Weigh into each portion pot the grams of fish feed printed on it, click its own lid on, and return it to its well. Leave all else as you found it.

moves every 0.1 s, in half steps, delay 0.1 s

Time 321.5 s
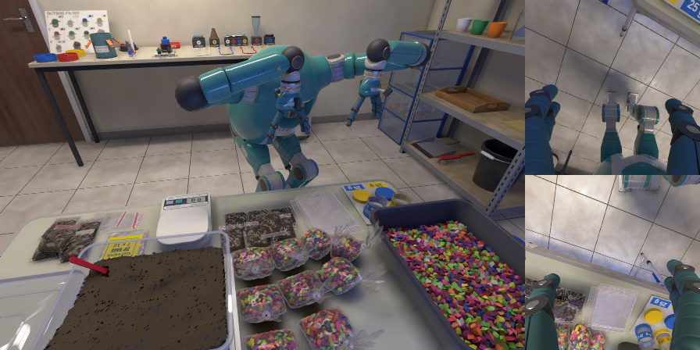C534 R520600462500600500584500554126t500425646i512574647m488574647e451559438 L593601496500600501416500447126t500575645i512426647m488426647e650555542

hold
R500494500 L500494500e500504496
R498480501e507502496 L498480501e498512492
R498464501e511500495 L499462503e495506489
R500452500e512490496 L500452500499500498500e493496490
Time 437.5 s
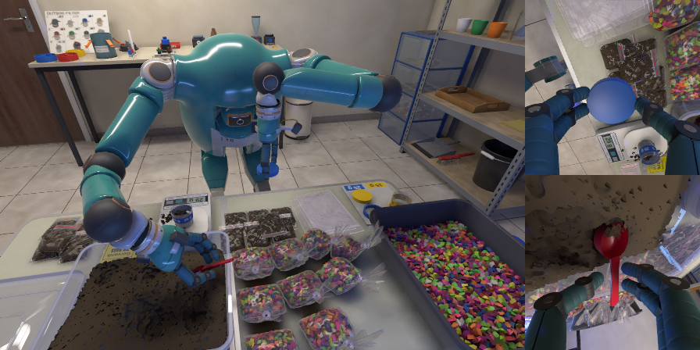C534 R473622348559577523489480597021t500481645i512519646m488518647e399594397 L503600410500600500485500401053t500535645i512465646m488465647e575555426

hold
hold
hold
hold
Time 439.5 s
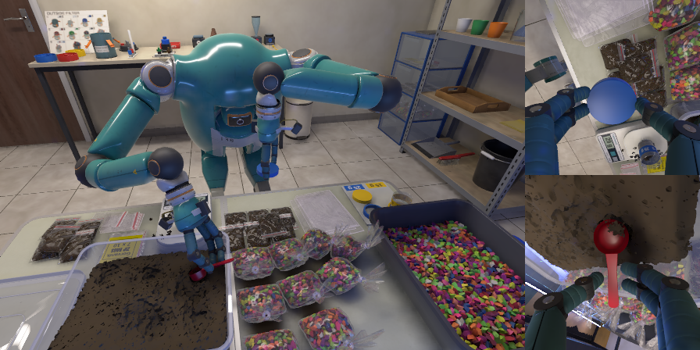C534 R474622350542580457523537590020t500481645i512518646m488518647e385601407 L503600410500600500485500401053t500536646i512466647m488465646e575555426

hold
Lt500486497i500509498
hold
hold
hold
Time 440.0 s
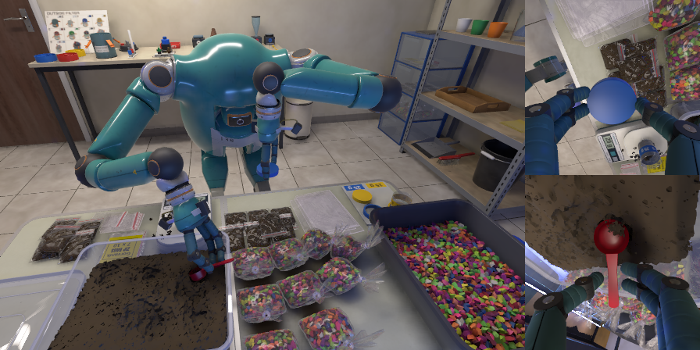C534 R474622350542580457523537590020t500481645i512518646m488518647e385601407 L503600410500600500485500401053t500536646i512465647m488465646e575555426

Lt500485497i500511499
hold
hold
R500504500t500502500i500498500m500498500
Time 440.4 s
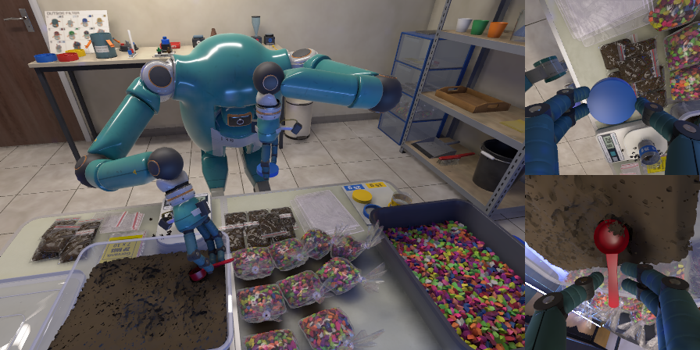C534 R474622350542580457523537590020t500481645i512518646m488518647e385601407 L503600410500600500485500401053t500536646i512465647m488465646e575555426

R502506499i500499500
R502506499t500506498i500496499m500495499
Rt500501500i500499500m500499500
Rt500505499i500496499m500496499 Lt500486497i500510498m500512498
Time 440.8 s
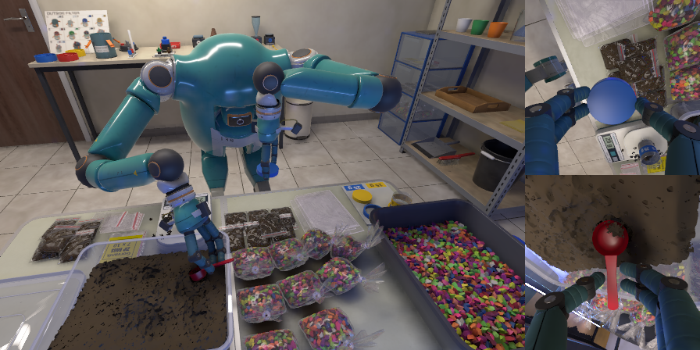C534 R475623350542580457523537590016t500483645i512517646m488516646e385601407 L503600410500600500485500401053t500536646i512466647m488465646e575555426

Rt500500501i500500501m500499500
Rt500504499i500497499m500496499
Rt500506497i500495498m500494498
Rt500504498i500496499m500496499
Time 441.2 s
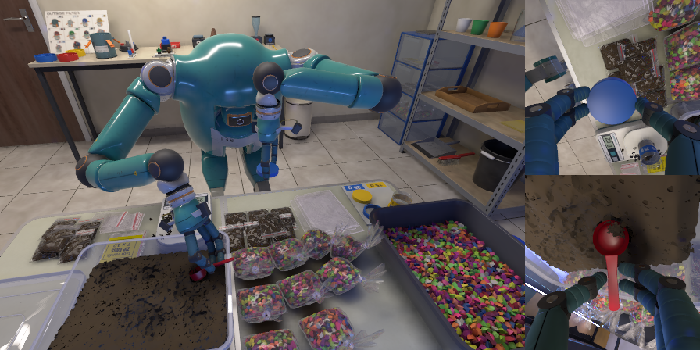C534 R475623350542580457523537590013t500485645i512515646m488515646e385602407 L503600410500600500485500401053t500536646i512466647m488465646e575555426

Rt500503499i500498499
Rt500501500i500499500m500498500
hold
Rt500501500m500499500
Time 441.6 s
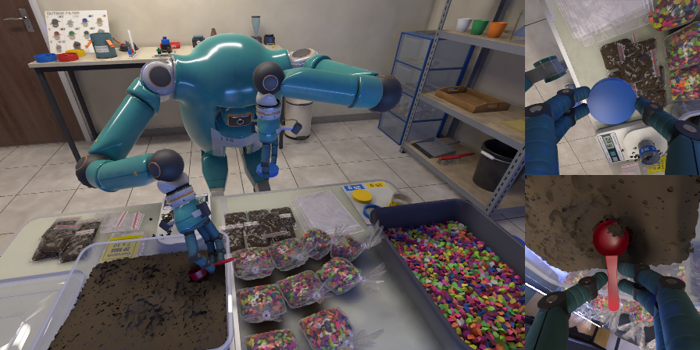C534 R475623350542580457523537590012t500485644i512514646m488514646e385602407 L503600410500600500485500401053t500536646i512466647m488465646e575555426

Ri500500501
Rt500500501
Rm500500499
hold
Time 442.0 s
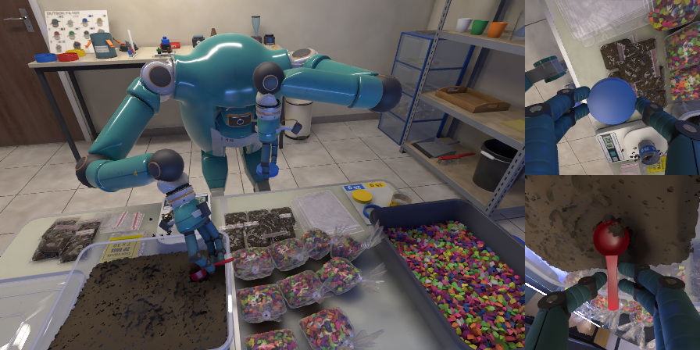C534 R475623350542580457523537590013t500485645i512515647m488514646e385602407 L503600410500600500485500401053t500536646i512466647m488465646e575555426

Rm500501500
Rt500503499i500498499m500498500
Rt500510496i500493497m500492498
Rt500518491i500486494m500485495
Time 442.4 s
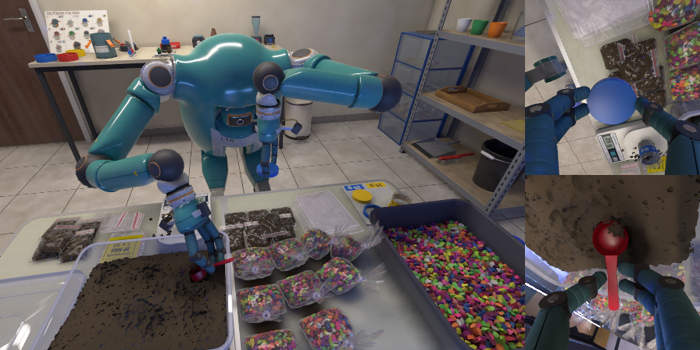C534 R475623350542580457523537590013t500484646i512515647m488515646e385602407 L503600410500600500485500401053t500536646i512466647m488465646e575555426

Rt500525486i500480491m500480491
hold
Rm500480491
hold
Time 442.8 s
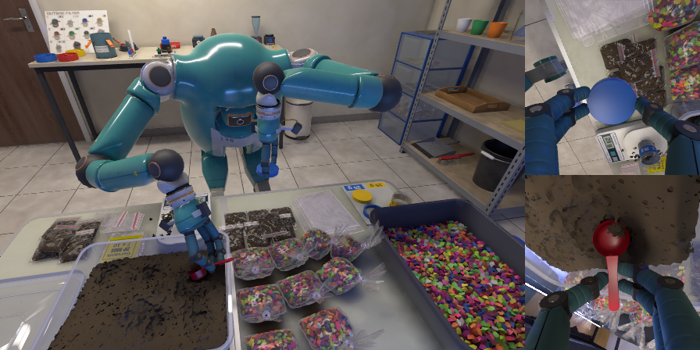C534 R475623350542580457523537590008t500488644i512513646m488513646e385602407 L503600410500600500485500401053t500536646i512466647m488465646e575555426

Rt500522488
hold
hold
hold
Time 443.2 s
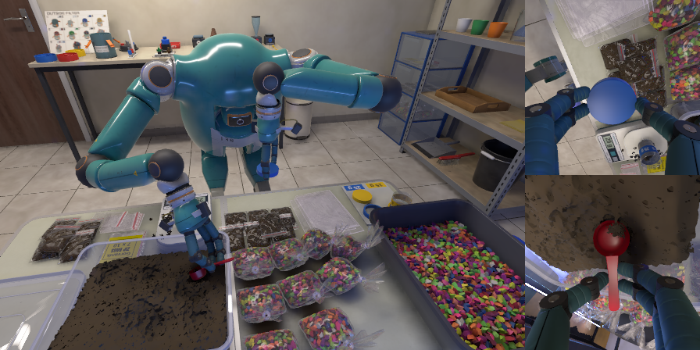C534 R475623350542580457523537590008t500488644i512513646m488513646e385602407 L503600410500600500485500401053t500536646i512466647m488465646e575555426

hold
hold
hold
hold
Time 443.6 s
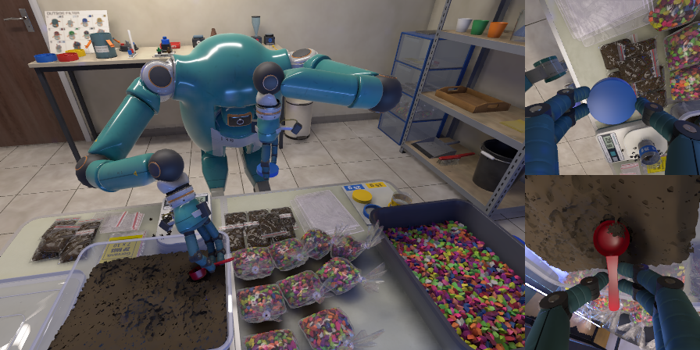C534 R475623350542580457523537590008t500488644i512513646m488513646e385602407 L503600410500600500485500401053t500536646i512466647m488465646e575555426

hold
hold
hold
hold
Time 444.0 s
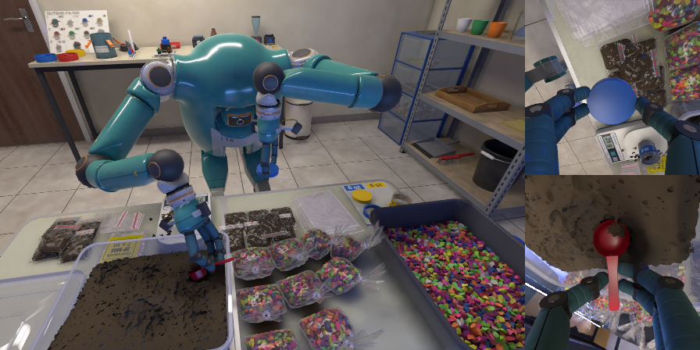C534 R475623350542580457523537590008t500488644i512513646m488513646e385602407 L503600410500600500485500401053t500536646i512466647m488465646e575555426

hold
hold
hold
hold
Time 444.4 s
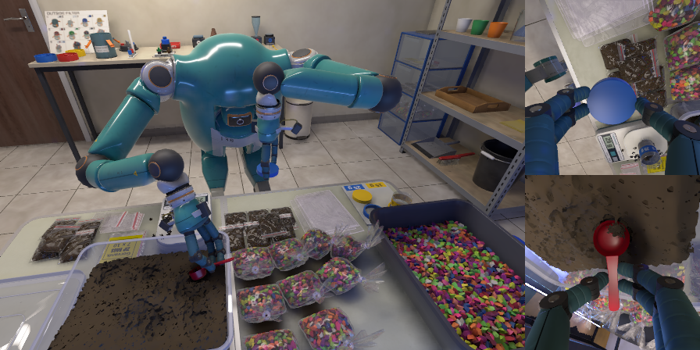C534 R475623350542580457523537590008t500488644i512513646m488513646e385602407 L503600410500600500485500401053t500536646i512466647m488465646e575555426

hold
hold
hold
hold
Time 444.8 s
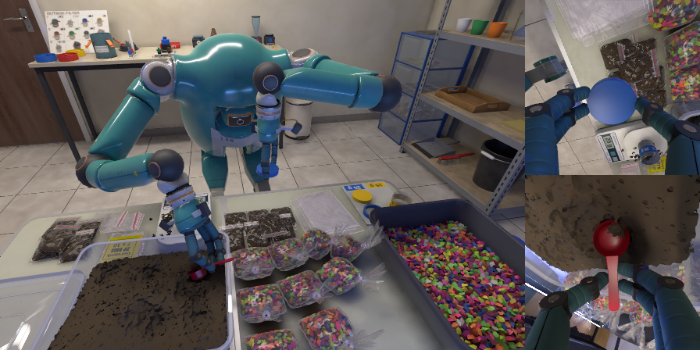C534 R475623350542580457523537590008t500488644i512513646m488513646e385602407 L503600410500600500485500401053t500536646i512466647m488465646e575555426

hold
hold
hold
hold
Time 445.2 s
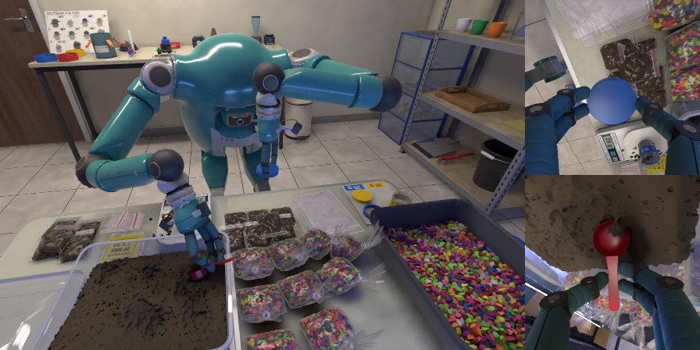C534 R475623350542580457523537590008t500488644i512513646m488513646e385602407 L503600410500600500485500401053t500536646i512466647m488465646e575555426

hold
hold
hold
hold
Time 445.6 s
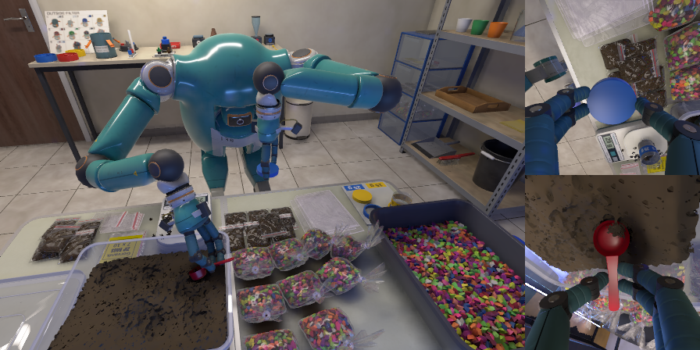C534 R475623350542580457523537590008t500488644i512513646m488513646e385602407 L503600410500600500485500401053t500536646i512466647m488465646e575555426

hold
Ri500482492m500479490
hold
hold
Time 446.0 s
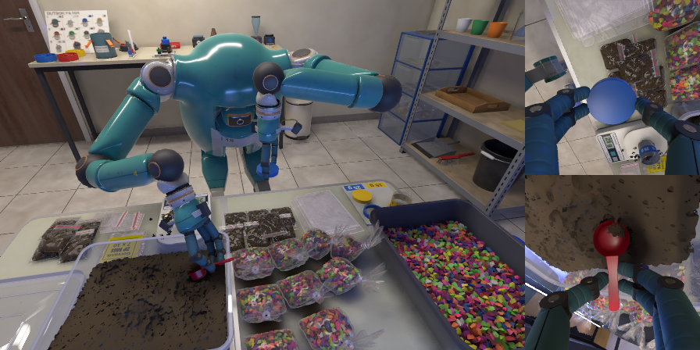C534 R475623350542580457523537590008t500488644i512513646m488513646e385602407 L503600410500600500485500401053t500536646i512466647m488465646e575555426

hold
hold
hold
Lm500511499
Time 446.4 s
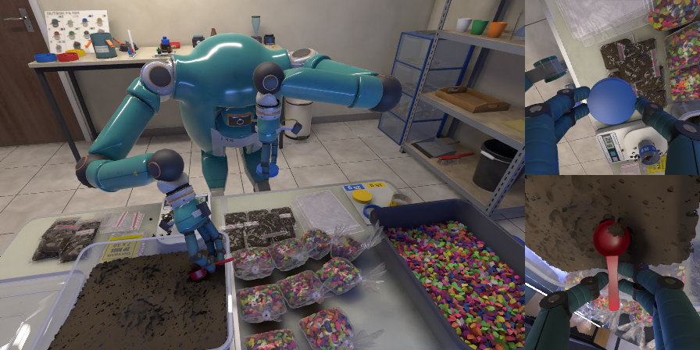C534 R475623350542580457523537590008t500488644i512513646m488513646e385602407 L503600410500600500485500401053t500536646i512466647m488465646e575555426

hold
hold
hold
hold
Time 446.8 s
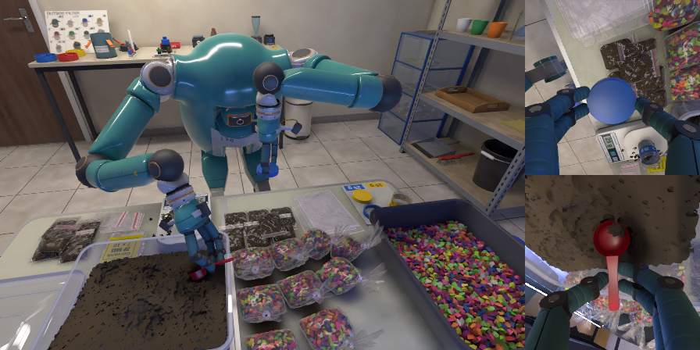C534 R475623350542580457523537590008t500488644i512513646m488513646e385602407 L503600410500600500485500401053t500535646i512465647m488465647e575555426

hold
hold
hold
hold
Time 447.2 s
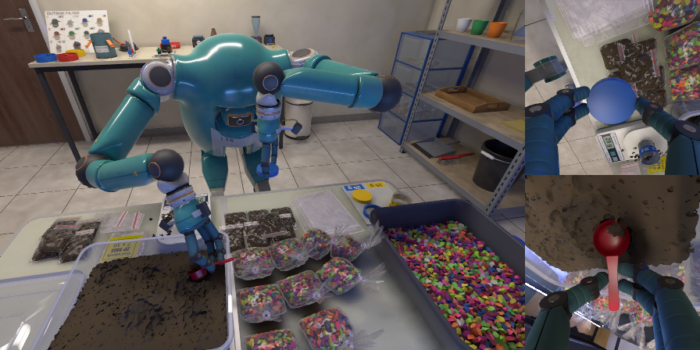C534 R475623350542580457523537590008t500488644i512513646m488513646e385602407 L503600410500600500485500401053t500535646i512465647m488465647e575555426

hold
hold
hold
hold
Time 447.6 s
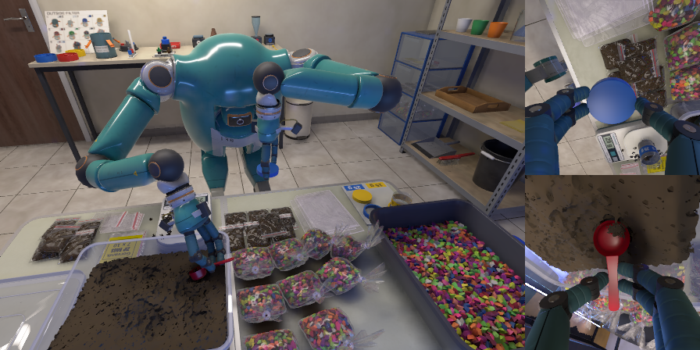C534 R475623350542580457523537590008t500488644i512513646m488513646e385602407 L503600410500600500485500401053t500535646i512465647m488465647e575555426

hold
hold
hold
hold
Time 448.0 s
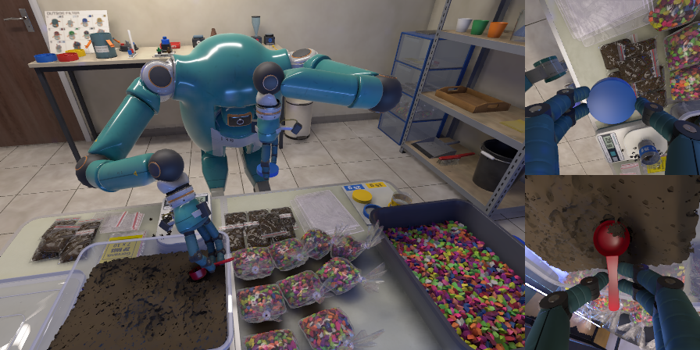C534 R475623350542580457523537590008t500488644i512513646m488513646e385602407 L503600410500600500485500401053t500535646i512465647m488465647e575555426

hold
hold
hold
hold
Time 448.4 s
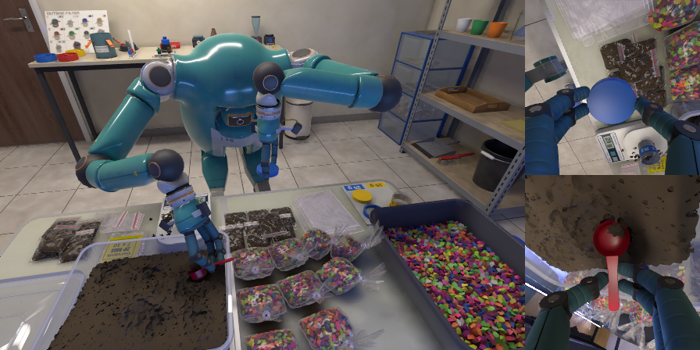C534 R475623350542580457523537590008t500488644i512513646m488513646e385602407 L503600410500600500485500401053t500535646i512465647m488465647e575555426

Ri500483493
hold
hold
hold
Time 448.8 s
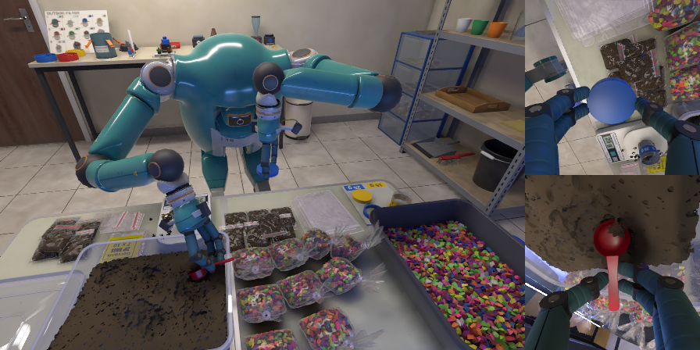C534 R475623350542580457523537590008t500488644i512513646m488513646e385602407 L503600410500600500485500401053t500535646i512465647m488465647e575555426

hold
hold
hold
hold
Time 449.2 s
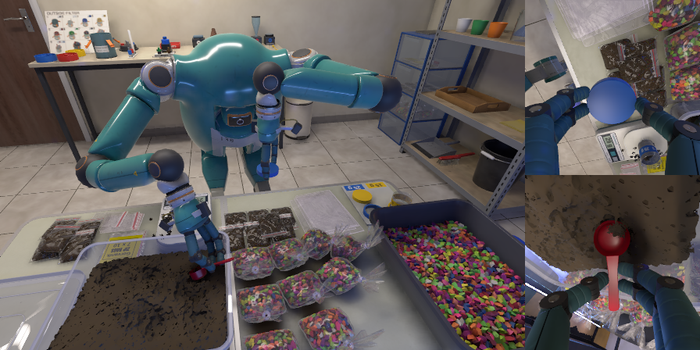C534 R475623350542580457523537590008t500488644i512513646m488513646e385602407 L503600410500600500485500401053t500535646i512465647m488465647e575555426

hold
hold
hold
hold
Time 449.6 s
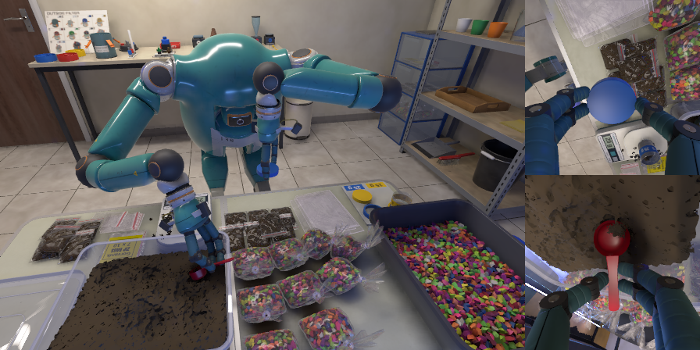C534 R475623350542580457523537590008t500488644i512513646m488513646e385602407 L503600410500600500485500401053t500535646i512465647m488465647e575555426

hold
hold
hold
hold
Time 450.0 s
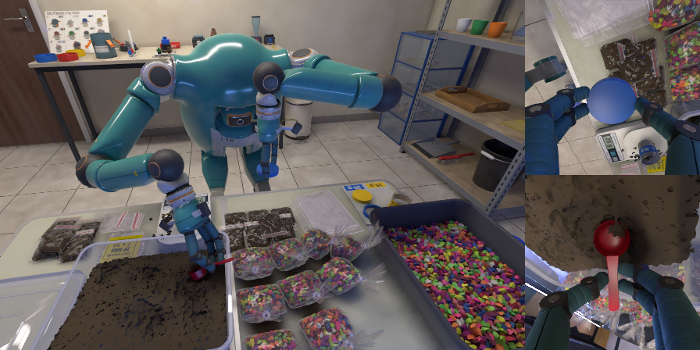C534 R475623350542580457523537590008t500488644i512513646m488513646e385602407 L503600410500600500485500401053t500535646i512465647m488465647e575555426

hold
hold
hold
hold
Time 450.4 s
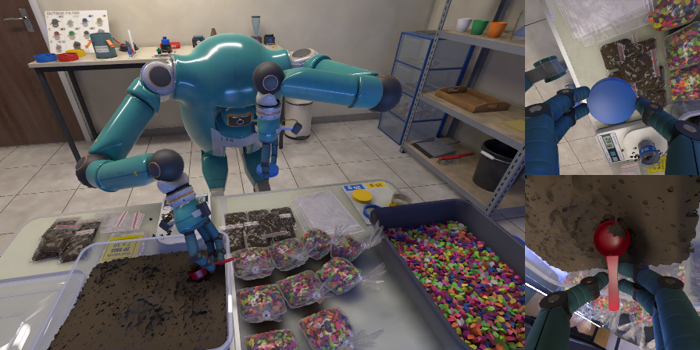C534 R475623350542580457523537590008t500488644i512513646m488513646e385602407 L503600410500600500485500401053t500535646i512465647m488465647e575555426

Rm500478489
hold
hold
hold
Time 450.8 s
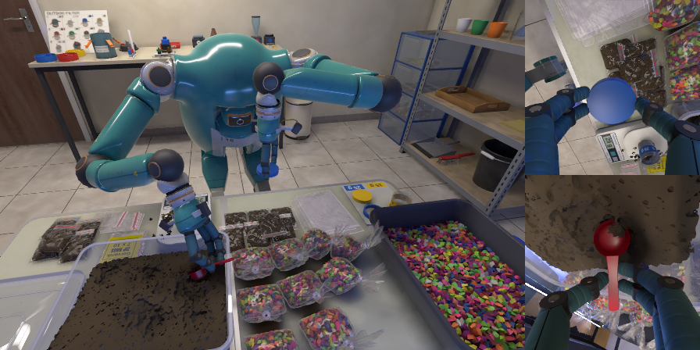C534 R475623350542580457523537590008t500488644i512513646m488513646e385602407 L503600410500600500485500401053t500535646i512465647m488465647e575555426

hold
hold
hold
hold
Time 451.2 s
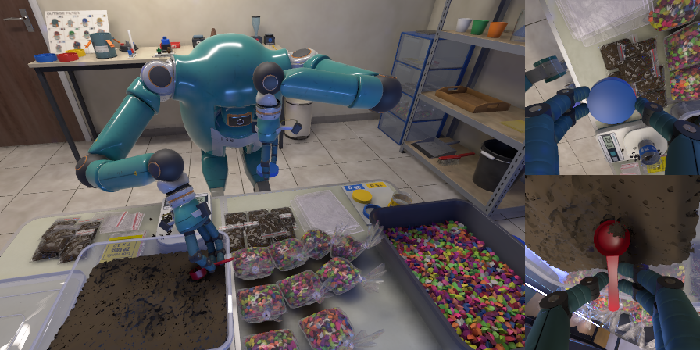C534 R475623350542580457523537590008t500488644i512513646m488513646e385602407 L503600410500600500485500401053t500535646i512465647m488465647e575555426

hold
hold
hold
hold
hold
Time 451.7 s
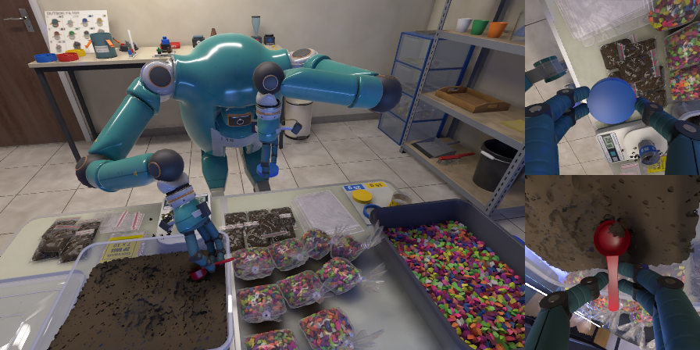C534 R475623350542580457523537590008t500488644i512513646m488513646e385602407 L503600410500600500485500401053t500535646i512465647m488465647e575555426

hold
hold
hold
hold
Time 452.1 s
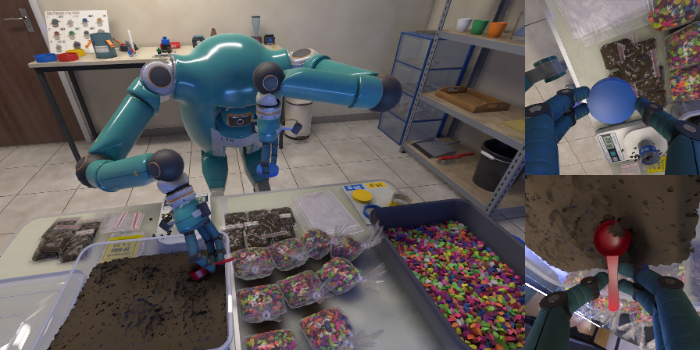C534 R475623350542580457523537590008t500488644i512513646m488513646e385602407 L503600410500600500485500401053t500535646i512465647m488465647e575555426

hold
hold
hold
hold
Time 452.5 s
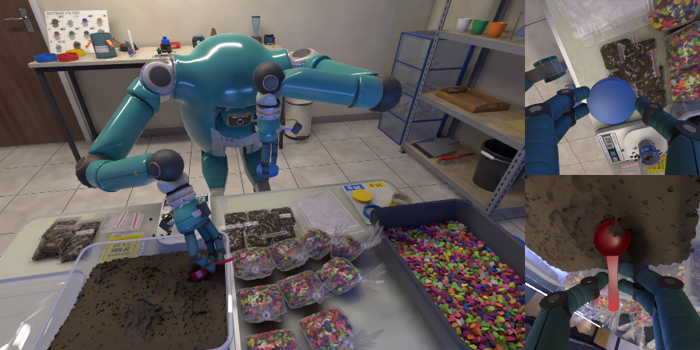C534 R475623350542580457523537590008t500488644i512513646m488513646e385602407 L503600410500600500485500401053t500535646i512465647m488465647e575555426

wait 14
R500496500
R500492500
R499484498504498498500
R499480498507496496500
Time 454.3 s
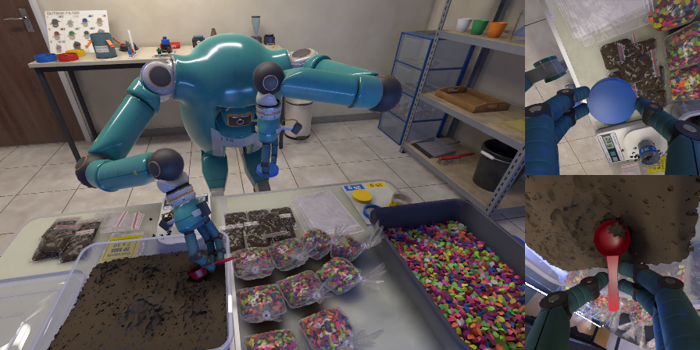C534 R475622350542580457523537590008t500488644i512513646m488513646e385601407 L503600410500600500485500401053t500535646i512465647m488465647e575555426

R498480496513490491500
R496482497519486488500
R495480498524484486500
R496480497526482485500
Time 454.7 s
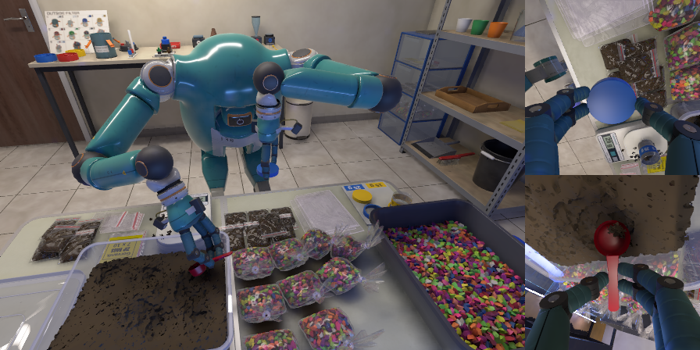C534 R474618350549581467518527594008t500488644i512513646m488513646e384599405 L503600410500600500485500401053t500535646i512465647m488465647e575555426

R496480496526480485500
R495480494524482486500
R490480485521486483500
R485480470517492480500
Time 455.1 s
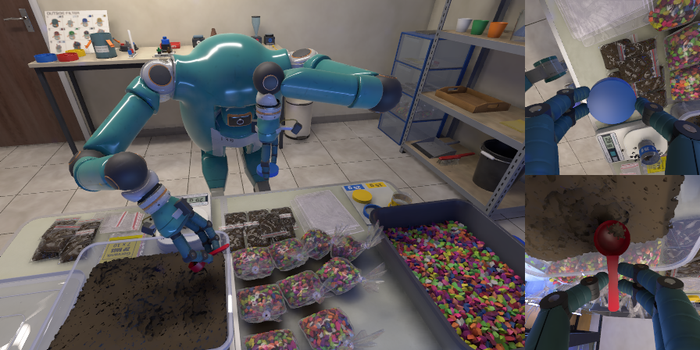C534 R473613350561579490507507599008t500488644i512513646m488513646e385596403 L503600410500600500485500401053t500535646i512465647m488465647e575555426

R473480442510504479500i500484494
R463480418503516479500
R456478399497524477500
R453480392495528476500
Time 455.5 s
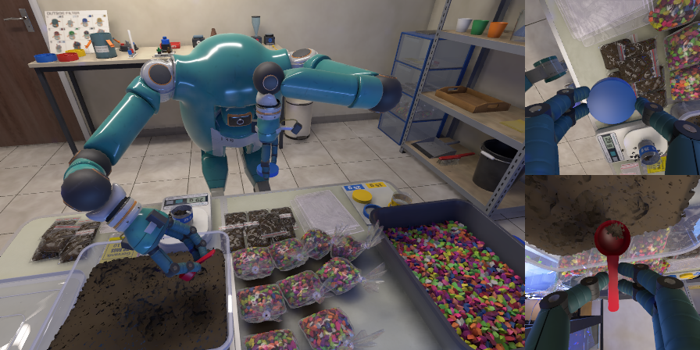C534 R468608338572569495509498600008t500488644i512514646m488513646e387594401 L503600410500600500485500401053t500535646i512465647m488465647e575555426

R453480392493528477500
R456482399493526477500
R466486423494520483500
R479496450497514490500
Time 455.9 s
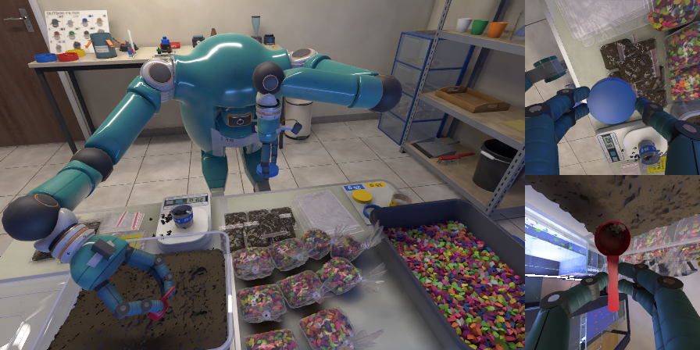C534 R459603315581554478527499596008t500488644i512514647m488513646e391592398 L503600410500600500485500401053t500535646i512465647m488465647e575555426

R490524476497508495500
R495554494
R488560504
R482546509
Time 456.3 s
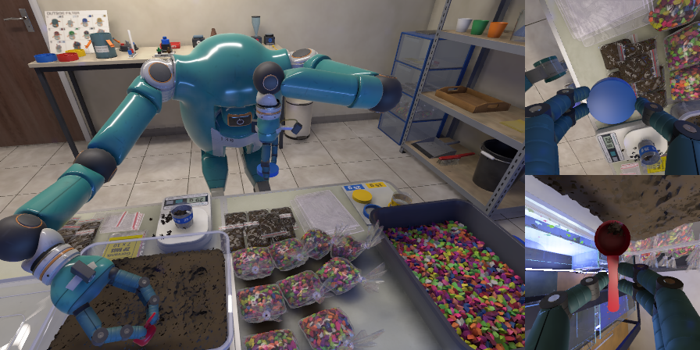C534 R456608308582550472533499594008t500488644i512514647m488513646e393593398 L503600410500600500485500401053t500535646i512465647m488465647e575555426

R480536510
R484528508501500502500
R487524506
R487518506
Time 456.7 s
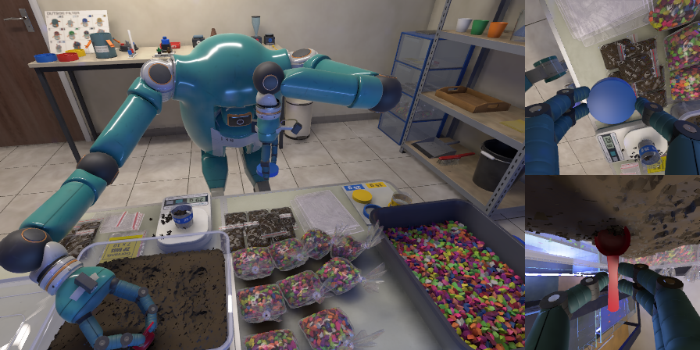C534 R452616310582550471534499594008t500488644i512514647m488513646e392596401 L503600410500600500485500401053t500535646i512465647m488465647e575555426

R483512506503500505500
R478506509505500511500
R476502510504500513500
R474504511504500513500
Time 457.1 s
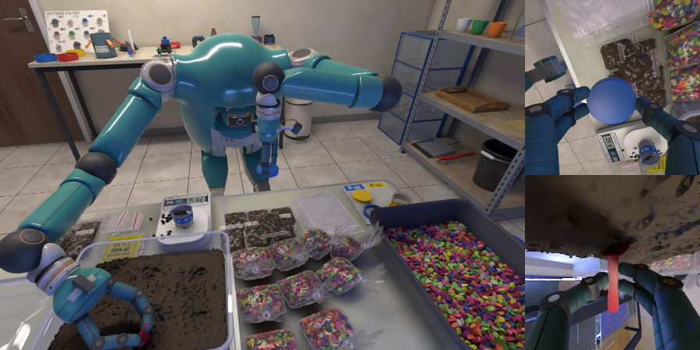C534 R449619311580553472534498594008t500488644i512514647m488513646e390597402 L503600410500600500485500401053t500535646i512465647m488465647e575555426

R474502511506500513500i500482493m500478489
R476502510507500514500
R487496506509500522500
R500486500513498531500
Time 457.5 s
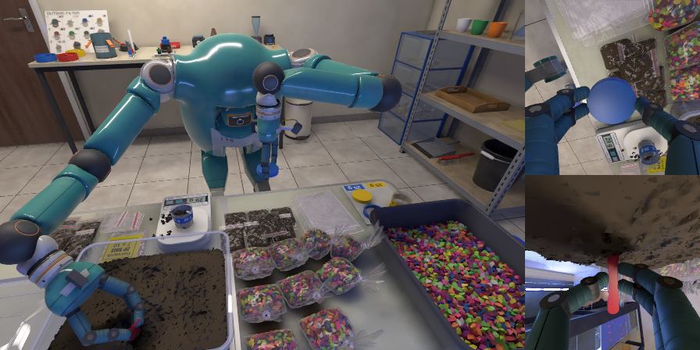C534 R443620314574562475534498594008t500488644i512514647m488513646e386595402 L503600410500600500485500401053t500535646i512465647m488465647e575555426

R507472496516498537500
R509462496517500538500
R515454495517502538500
R522452491516500537500
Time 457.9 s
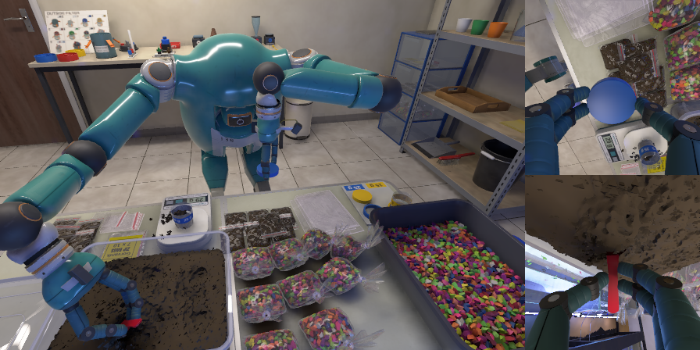C534 R443617314559579482534496594008t500488644i512513647m488513646e391584395 L503600410500600500485500401053t500535646i512465647m488465647e575555426

R524454490517500534500
R522458491515500530500
R513468496507500519500
R506476499
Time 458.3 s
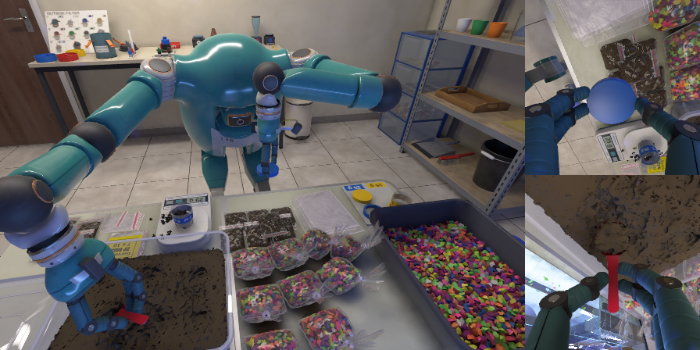C534 R447606312534594493536494593008t500488644i512513647m488513646e406568387 L503600410500600500485500401053t500535646i512465647m488465647e575555426

hold
hold
R500500500
hold
